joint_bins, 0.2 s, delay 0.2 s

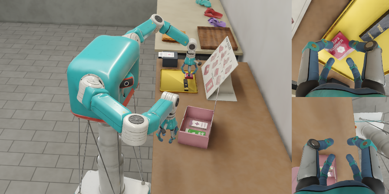R joints 78 55 -77 121 -94 83 128, 375 -177 150, 1 0 -100, -69 72 -1, 44, tips 0 -29 124, 29 0 123, 0 29 123, -29 0 124. L joints 29 92 -60 77 -76 59 -90, 340 662 38, 1 -1 -100, 19 -98 1, 48, tips 0 33 122, 29 0 121, 0 -29 121, -29 0 121. Torso joints 465. Base. Camera 585 -1329 1174, -22 80 -56, 96 28 2

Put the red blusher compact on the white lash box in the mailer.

128 128 128 128 129 128 128 89 128 128 128 128 128 128 128 128 128 128 128 128 133 127 120 127 130 124 127 125 128 128 128 128 128 128 128 128 128 128 128 128 127 128 128 128
